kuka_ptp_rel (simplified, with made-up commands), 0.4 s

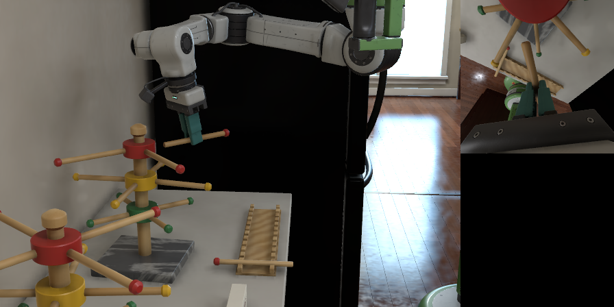R joints 49 97 -93 97 -79 97 24, 761 -10 284, -19 -8 -98, 40 -92 0, 11. Torso joints 452. Base. Camera 1017 1441 671, -22 -93 -28, -97 23 -1

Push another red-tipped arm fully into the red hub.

PTP_REL {A1 0.08, A2 -0.22, A3 -0.34, A4 -2.23, A5 -0.25, A6 -0.43, A7 0.87}
GRIP(0.0)
